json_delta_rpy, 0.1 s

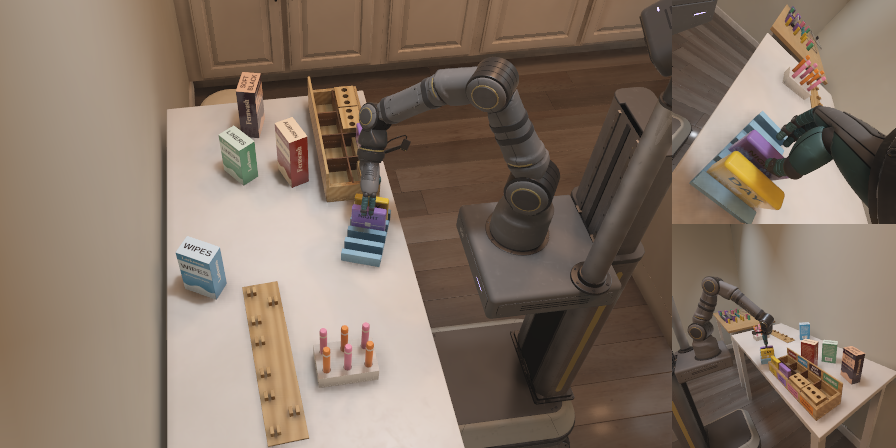R 393 -116 108, 0 0 -100, 33 94 0, 29, tips 13 19 104, 18 60 105, 3 60 105. Base. Camera 639 998 1373, -9 -64 -76, -99 14 1

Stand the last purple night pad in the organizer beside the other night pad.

{"arm": {"position": {"x": -0.3, "y": 0.1, "z": -3.2}}}
